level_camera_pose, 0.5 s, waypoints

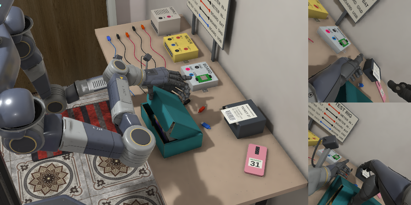R 41 949 1104, 38 91 16, 85 -41 34, 96, tips 15 -17 121, 21 105 125, 4 106 125, -13 107 122, -28 105 102. L 120 1020 1147, 71 15 -69, -63 -31 -72, 0, tips 60 -94 84, 23 -58 116, 5 -60 123, -12 -56 117, -32 -58 104. Base. Camera 1118, 0 68 73, 100 0 0
R510737526538591516585459534096t500500500i500500500m500500500r500500500l500500500 L530755537571515431437469428000t500500500i500500500m500500500r500500500l500500500 B500500500

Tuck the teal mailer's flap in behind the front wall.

R507749525539591516584458534090t500512504i500502499 L530755537570515430436469429000t500501500l499501499
